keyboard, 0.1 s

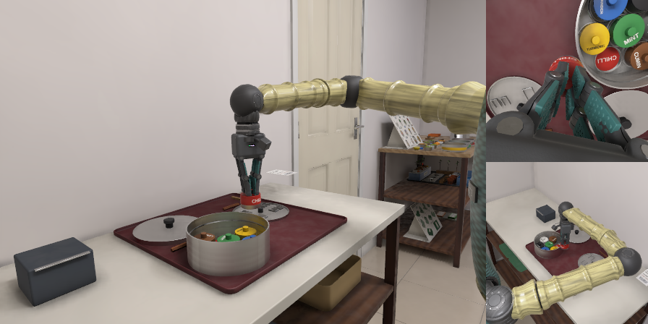R 12 217 848, 1 100 0, -95 1 -30, 9. Base. Camera 361, -1 17 99, 100 4 0

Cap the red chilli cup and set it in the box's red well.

> a17 r1 s12 x9
